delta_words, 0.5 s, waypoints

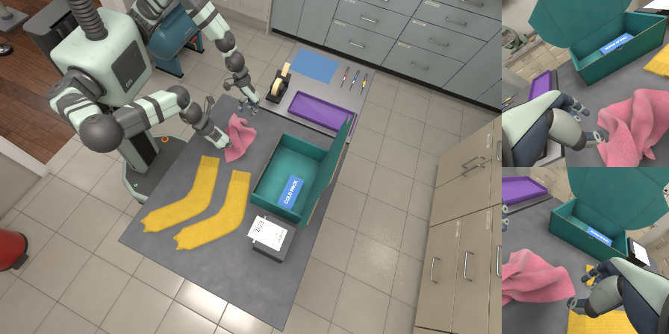R -61 816 509, 4 94 32, 79 17 -58, 20, tips 13 17 104, 13 63 105, 5 36 63, -9 34 55. L 27 818 657, -23 95 -23, -95 -17 25, 21, tips 13 -16 105, 12 -62 105, 5 -36 62, -8 -33 56. Base. Camera 929, 5 89 44, 100 -5 0

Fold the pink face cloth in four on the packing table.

R right 2 down 53 near 5 tipaway 7 ccw 3 tipleft 9 open 1t500500500i500499500m500501500r500500500 L right 6 down 53 near 3 tipaway 2 cw 3 tipleft 11 open 1t500500500i500500500m500500500r500499500 B500500500
